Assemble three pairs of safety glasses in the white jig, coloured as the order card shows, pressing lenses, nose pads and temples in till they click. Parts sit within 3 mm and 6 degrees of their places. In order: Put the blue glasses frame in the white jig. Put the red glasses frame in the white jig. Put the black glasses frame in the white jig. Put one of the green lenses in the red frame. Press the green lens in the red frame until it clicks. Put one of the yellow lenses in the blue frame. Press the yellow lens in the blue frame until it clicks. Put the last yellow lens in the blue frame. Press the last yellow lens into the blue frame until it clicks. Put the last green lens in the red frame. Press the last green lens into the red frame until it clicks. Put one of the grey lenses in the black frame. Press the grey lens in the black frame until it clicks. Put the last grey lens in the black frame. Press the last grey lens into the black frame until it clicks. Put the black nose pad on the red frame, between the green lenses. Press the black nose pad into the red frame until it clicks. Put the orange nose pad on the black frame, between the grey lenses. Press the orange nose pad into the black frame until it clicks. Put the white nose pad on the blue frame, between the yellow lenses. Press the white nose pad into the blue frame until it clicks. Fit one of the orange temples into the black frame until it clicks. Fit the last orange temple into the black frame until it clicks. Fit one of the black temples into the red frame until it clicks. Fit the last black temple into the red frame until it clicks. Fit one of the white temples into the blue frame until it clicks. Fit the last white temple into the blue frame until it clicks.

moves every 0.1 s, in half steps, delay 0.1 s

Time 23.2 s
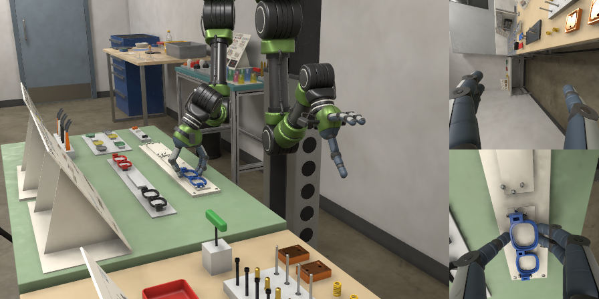C518 R470640608502600499591499542043t500469645i512529647m488529647e492611698 L572596524524531408492595530126t500575645i512426647m488426647e543621631

Rt500497500i500504500m500504500
R501498502t500496500i500505500m500505500
hold
Rt500498501
hold
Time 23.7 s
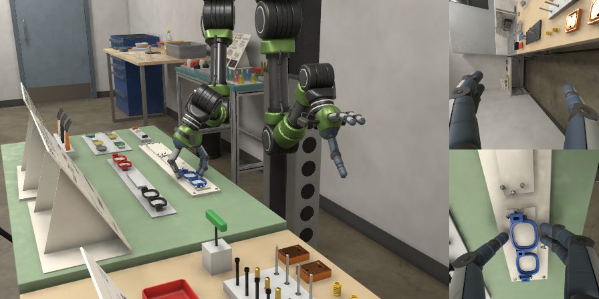C518 R470640608502600499591499542053t500465645i512534646m488535647e492611698 L572596524524531408492595530126t500575645i512426647m488426647e543621631

hold
R499488503t500499500
R495478506t500497500i500503500m500502500
R480460516
R463450530i500502500
R436448549
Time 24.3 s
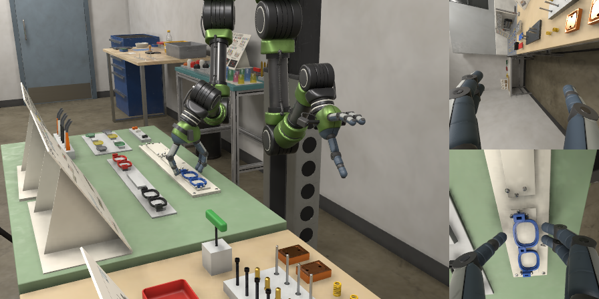C518 R468635610502600499591499542057t500462646i512537646m488536647e491611698 L572596524524531408492595530126t500575645i512426647m488426647e543621631

R413454564
R397464576
R390472580501498502500
R389480581
R387484583
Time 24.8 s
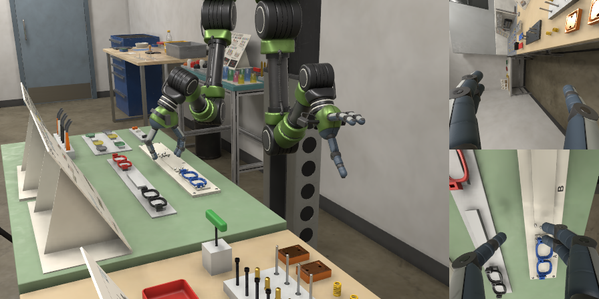C518 R447628624502600499590499543058t500462646i512537646m488536647e484614704 L572596524524531408492595530126t500575645i512426647m488426647e543621631

R385490584
R385494584
R387500583501500502500
R387504580
R393514578
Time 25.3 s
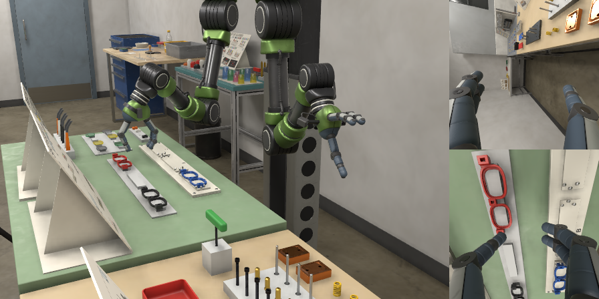C518 R422627641501600500590499543058t500462646i512537646m488536647e477615712 L572596524524531408492595530126t500575645i512426647m488426647e543621631

R403522571
R425526557
R448524541
R473516524
hold
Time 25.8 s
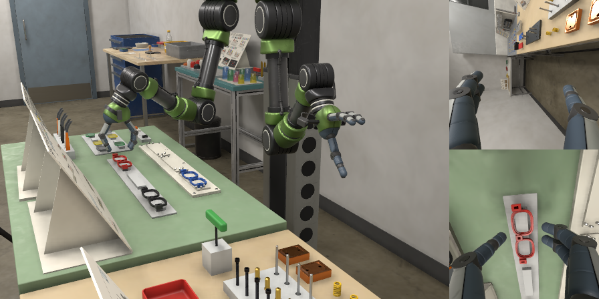C518 R407631651501600500590499543058t500462646i512537646m488537647e474616716 L572596524524531408492595530126t500575645i512426647m488426647e543621631

R498502504
hold
hold
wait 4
R501508502
R502518503501500502500
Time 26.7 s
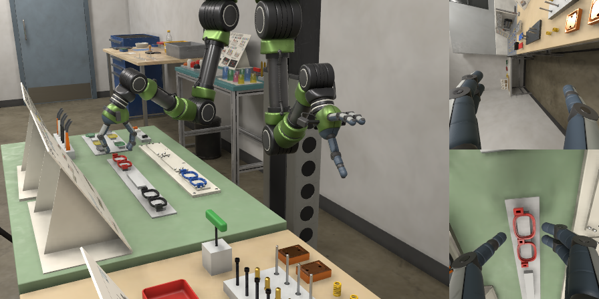C518 R407632652501600500590500543058t500462646i512537646m488537647e474616717 L572596524524531408492595530126t500575645i512426647m488426647e543621631

R502532503
R502540503
R501538502
R502528503
R501514502
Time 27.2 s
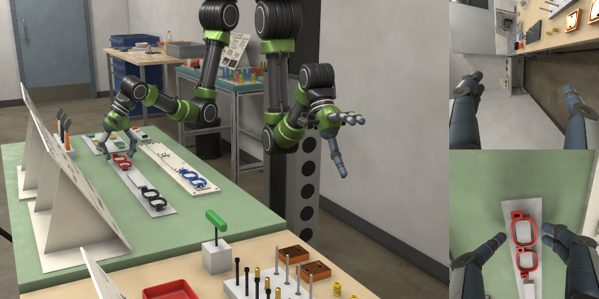C518 R407639652500600501590500543058t500462646i512537646m488537647e476617719 L572596524524531408492595530126t500575645i512426647m488426647e543621631

hold
hold
Rt500504500i500496500m500496500
Rt500505500i500495500m500495500
Rt500505500i500495500m500495500
Rt500505500i500495500m500495500
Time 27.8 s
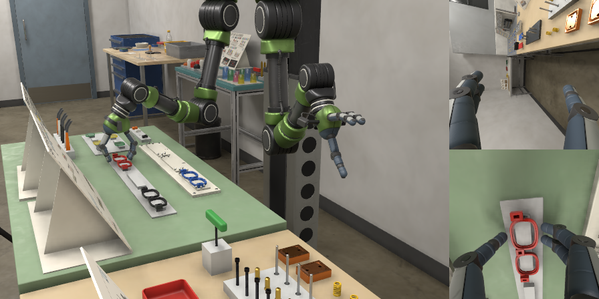C518 R407640652500600500590500543051t500465646i512533647m488533647e476617719 L572596524524531408492595530126t500575645i512426647m488426647e543621631

Rt500505500i500495500m500495500
Rt500505500i500495500m500495500
Rt500505500i500495500m500495500
Rt500502500i500499500m500499500
Rt500505498i500497499m500496499
R499500503t500509497i500494498m500494498
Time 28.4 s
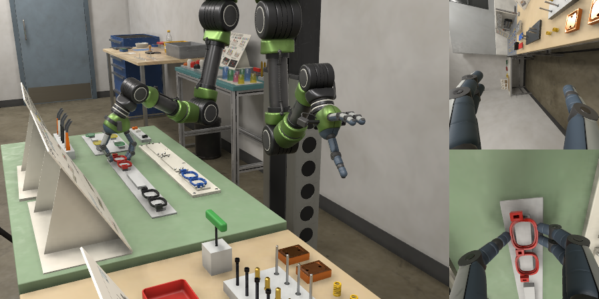C518 R407640652500600500590500543042t500470646i512529647m488529647e476617719 L572596524524531408492595530126t500575645i512426647m488426647e543621631

Rt500509497i500493498m500493498
Rt500509498m500492498
hold
hold
R504490502
R507478503
